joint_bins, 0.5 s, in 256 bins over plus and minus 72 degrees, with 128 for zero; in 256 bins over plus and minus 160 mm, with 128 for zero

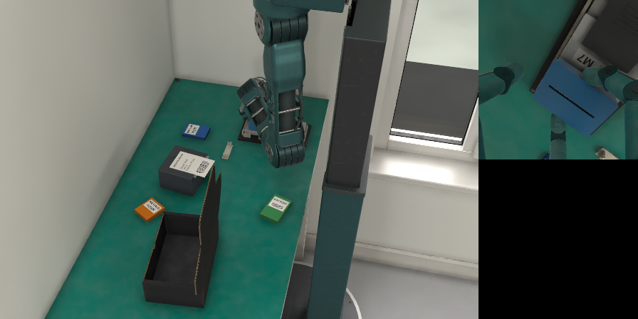R joints 58 -17 113 -40 -48 -133, 184 -314 63, 0 -35 -94, 1 94 -35, 67, tips 0 -49 153, 33 19 154, -33 19 154. Torso joints 812. Base. Camera -121 1250 1340, 17 -71 -68, -97 -23 0

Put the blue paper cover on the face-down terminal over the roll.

128 128 127 128 129 129 90 128 128 128 128 128 128 128 128 128 128 128 128 128
